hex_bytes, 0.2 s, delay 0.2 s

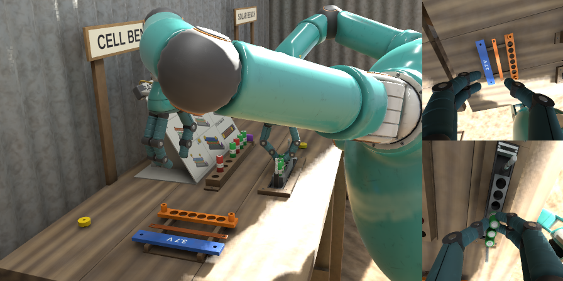R 168 403 1072, 4 100 -1, 99 -4 -10, 7, tips 0 -12 145, 12 13 146, -12 11 146. L -83 281 770, 0 100 1, 60 0 80, 39, tips 0 29 146, 12 -27 146, -12 -27 146. Base. Camera 1322, -1 31 95, 100 4 0

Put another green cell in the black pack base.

8007FE807800800800FFF800800800800800800800800800800800800800800800B02800800800800800800800800800800800800
